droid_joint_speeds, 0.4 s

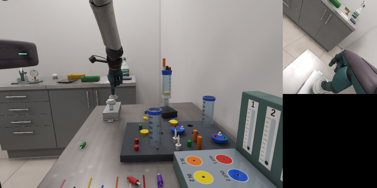R joints -22 74 47 91 -39 16 -38, 277 484 103, -1 -3 -100, -35 94 -2, 30, tips 15 15 125, 15 78 125, 6 43 74, -10 40 66, -22 39 60. Torso joints 881. Base. Camera 594 -337 290, -19 95 -23, 98 19 -3

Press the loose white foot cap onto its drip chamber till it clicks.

[0.00, -0.01, 0.00, 0.01, 0.00, 0.00, 0.00, 0.69, 0.000, 0.000, 0.000, 0.000, 0.000, 0.000, 0.000, 0.000, 0.000, 0.000, 0.000, 0.000, 0.000, 0.000, 0.000, 0.001, 0.000, 0.000, 0.000]
